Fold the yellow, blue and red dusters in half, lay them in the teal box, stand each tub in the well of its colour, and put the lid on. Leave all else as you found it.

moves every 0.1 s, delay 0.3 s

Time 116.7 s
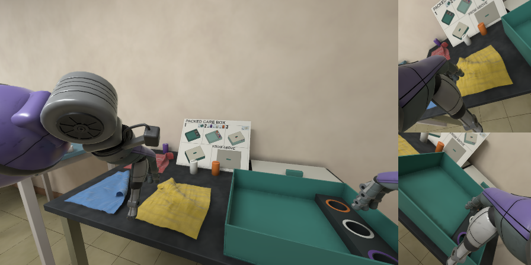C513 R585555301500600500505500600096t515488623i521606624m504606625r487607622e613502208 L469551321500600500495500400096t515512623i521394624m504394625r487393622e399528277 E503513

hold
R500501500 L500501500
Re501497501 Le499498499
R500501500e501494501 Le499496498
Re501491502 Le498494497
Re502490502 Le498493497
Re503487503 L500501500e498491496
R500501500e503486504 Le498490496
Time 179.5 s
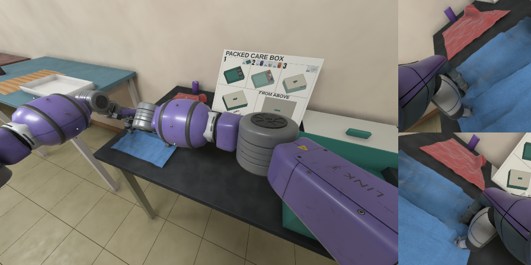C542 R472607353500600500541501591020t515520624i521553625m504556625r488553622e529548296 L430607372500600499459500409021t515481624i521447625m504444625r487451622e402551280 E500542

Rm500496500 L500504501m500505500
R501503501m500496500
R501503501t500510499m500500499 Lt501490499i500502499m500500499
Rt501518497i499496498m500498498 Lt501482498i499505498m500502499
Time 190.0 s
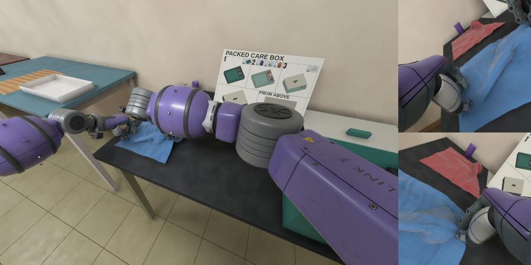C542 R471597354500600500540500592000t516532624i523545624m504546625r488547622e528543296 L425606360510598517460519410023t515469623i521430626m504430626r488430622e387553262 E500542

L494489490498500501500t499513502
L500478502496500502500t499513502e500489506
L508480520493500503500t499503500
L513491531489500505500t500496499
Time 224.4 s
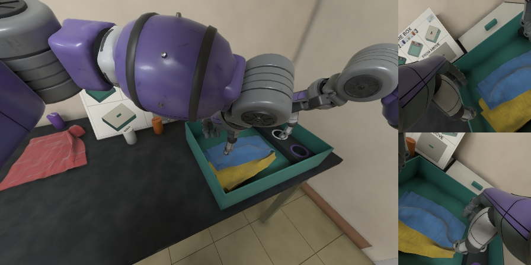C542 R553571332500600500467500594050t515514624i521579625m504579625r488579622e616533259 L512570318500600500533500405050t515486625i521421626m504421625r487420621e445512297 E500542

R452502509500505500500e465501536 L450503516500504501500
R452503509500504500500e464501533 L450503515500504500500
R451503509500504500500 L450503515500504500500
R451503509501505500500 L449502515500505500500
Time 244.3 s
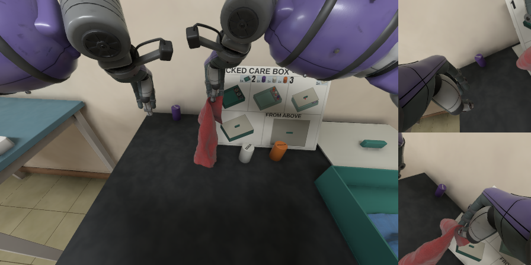C542 R508549341500600500484500599000t515540623i520553625m504551624r488548622e581519291 L464554334500600500516500401030t515476625i522429627m504434625r487430623e399517279 E500542

R491494503501505500500 L485504509501505499500
R496497501500502500500
L499500501
hold
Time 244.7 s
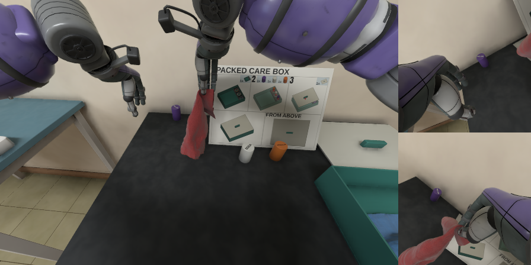C542 R502545344500600500498500600000t515540623i520553625m504551624r488548622e572515294 L454557340500600500502500400045t515483624i521423626m504424625r487423622e393521273 E500542

L500500500
hold
hold
hold
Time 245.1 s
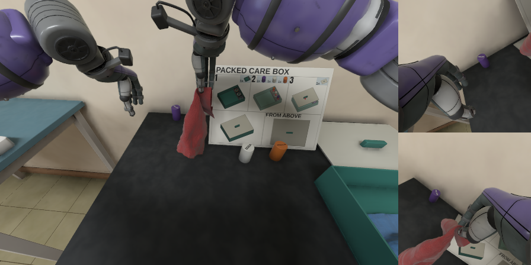C542 R501544344500600500499500600000t515540623i520553625m504551624r488548622e570515294 L452557342500600500500500400045t515483624i521423626m504424625r487423622e392522272 E500542

hold
hold
B493501498
B479502493
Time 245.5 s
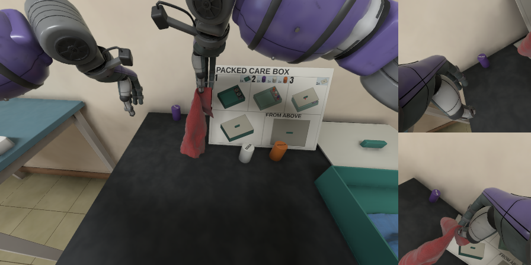C542 R501544344500600500499500600000t515540623i520553625m504551624r488548622e570515294 L452557342500600500501500400045t514483624i521423626m504424625r487423622e392522272 E500542

B464503488
Rt502515494 B451504484
B444505482
B443506481
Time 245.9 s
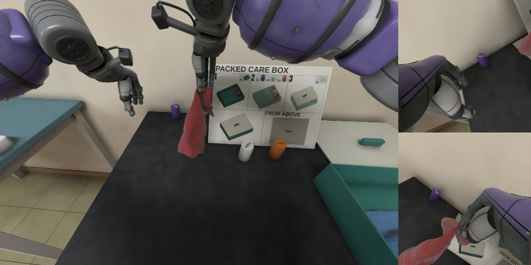C543 R501545344500600499499501600000t515540623i520553625m504551624r488548622e570514293 L452557341500600500501500400045t514483624i521423626m504424625r487423622e392522270 E500542

B446505482
B452504484
B465503489
B481502494
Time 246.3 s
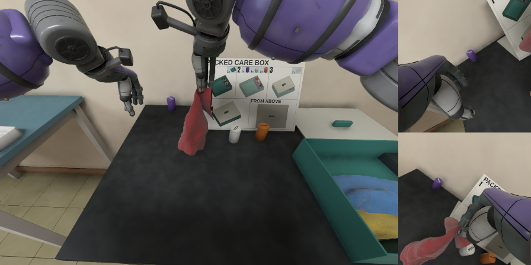C542 R501544344500600500499500600000t515540623i520553625m504551624r488548622e570515295 L452557342500600500501500400045t514483624i521423626m504424625r487423622e392522272 E500542

hold
hold
hold
hold
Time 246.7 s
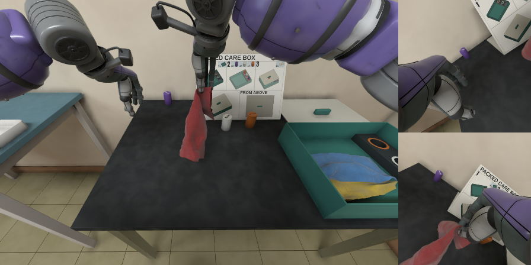C542 R501544344500600501499499600000t515540623i520553625m504551624r488548622e570515295 L452557342500600501501501400045t514483624i521423626m504424625r487423622e392522273 E500542

hold
hold
hold
hold
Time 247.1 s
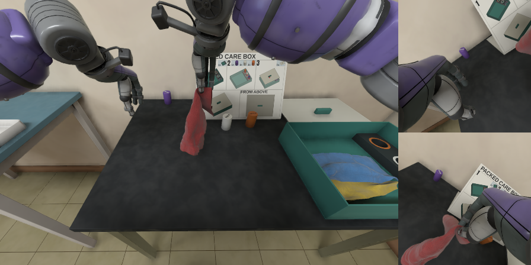C542 R501544344500600500499500600000t515540623i520553625m504551624r488548622e570515294 L452557342500600500501500400045t514483624i521423626m504424625r487423622e392522272 E500542

hold
hold
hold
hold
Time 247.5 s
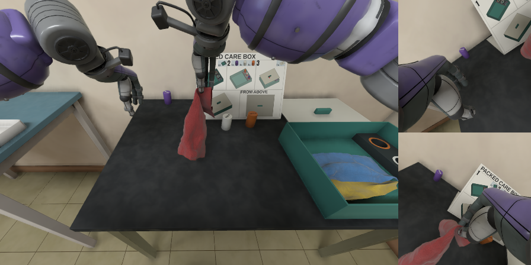C542 R501544344500600500499500600000t515540623i520553625m504551624r488548622e570515294 L452557342500600500501500400045t514483624i521423626m504424625r487423622e392522272 E500542

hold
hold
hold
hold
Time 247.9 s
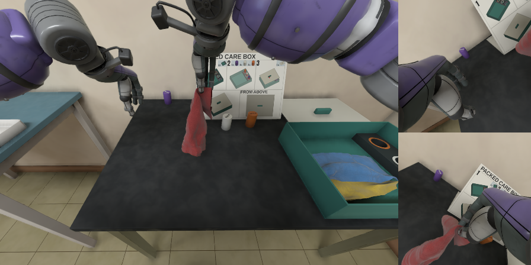C542 R501544344500600500499500600000t515540623i520553625m504551624r488548622e570515294 L452557342500600500501500400045t514483624i521423626m504424625r487423622e392522272 E500542

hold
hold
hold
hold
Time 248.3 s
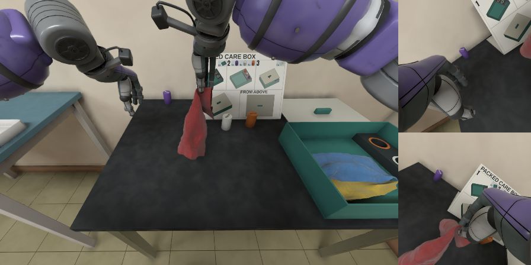C542 R501544344500600500499500600000t515540623i520553625m504551624r488548622e570515294 L452557342500600500501500400045t514483624i521423626m504424625r487423622e392522272 E500542

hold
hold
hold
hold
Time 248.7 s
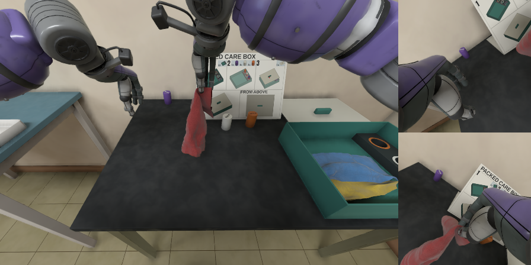C542 R501544344500600500499500600000t515540623i520553625m504551624r488548622e570515294 L452557342500600500501500400045t514483624i521423626m504424625r487423622e392522272 E500542

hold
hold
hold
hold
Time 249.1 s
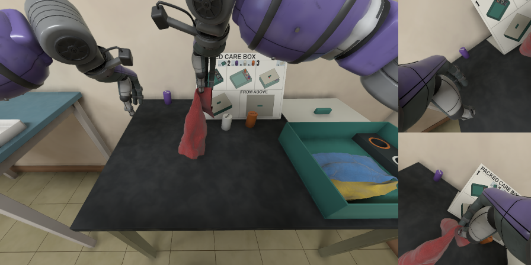C542 R501544344500600500499500600000t515540623i520553625m504551624r488548622e570515294 L452557342500600500501500400045t514483624i521423626m504424625r487423622e392522272 E500542

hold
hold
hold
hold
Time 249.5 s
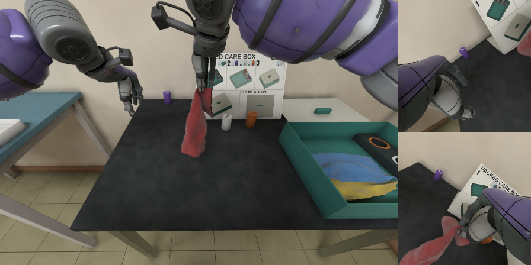C542 R501544344500600500499500600000t515540623i520553625m504551624r488548622e570515294 L452557342500600500501500400045t514483624i521423626m504424625r487423622e392522272 E500542

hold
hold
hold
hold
